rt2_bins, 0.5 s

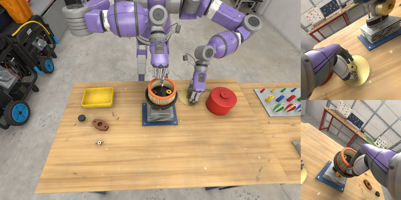R 520 3 200, 17 0 -99, 98 1 17, 0, tips 15 34 125, 16 55 126, 6 43 74, -10 40 65. L 472 174 19, 0 -14 -99, -100 0 0, 43, tips 15 -16 124, 24 -76 126, 6 -74 125, -10 -42 60. Base. Camera 939 -57 631, -59 2 -81, 3 100 1

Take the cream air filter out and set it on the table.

0 128 128 128 128 128 128 255 128 133 126 129 124 126 128 128 125 128 128 125 128 128 139 128 128 128 132 128 128 128 128 128 128 128 126 128 128 129 131 128 128 128
